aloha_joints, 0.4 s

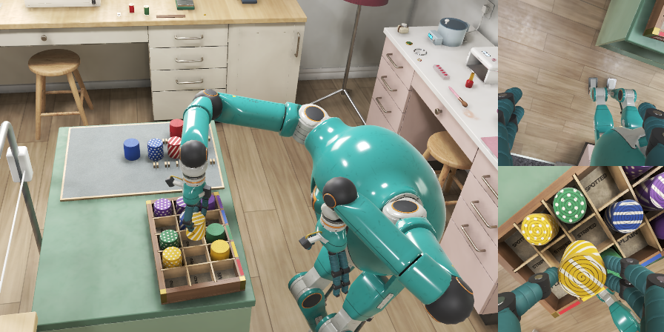R joints 120 55 -71 93 -78 98 20, 521 -103 154, -2 -1 -100, -69 -73 2, 47, tips 0 -32 145, 12 32 146, -12 33 147. L joints 117 94 -48 130 -53 107 -18, 330 251 248, -1 0 -100, 0 -100 0, 126, tips 0 75 145, 12 -74 147, -12 -74 147. Torso joints 379. Base. Camera 915 924 1242, -37 -68 -63, -90 43 6
[2.037, 1.641, -0.835, 2.272, -0.924, 1.859, -0.308, 1.00, 0.000, 0.075, 0.145, 0.012, -0.074, 0.147, -0.012, -0.074, 0.147, 2.086, 0.958, -1.234, 1.631, -1.366, 1.710, 0.345, 0.37, 0.000, -0.032, 0.145, 0.012, 0.032, 0.146, -0.012, 0.033, 0.147, 0.379, 0.000, 0.000, 0.000]

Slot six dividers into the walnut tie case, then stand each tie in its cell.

[2.037, 1.642, -0.835, 2.273, -0.923, 1.858, -0.308, 1.00, 0.000, 0.075, 0.145, 0.012, -0.074, 0.147, -0.012, -0.074, 0.147, 2.093, 0.837, -1.251, 1.532, -1.399, 1.694, 0.325, 0.26, 0.000, -0.016, 0.141, 0.012, 0.019, 0.144, -0.012, 0.019, 0.144, 0.379, 0.000, 0.000, 0.000]
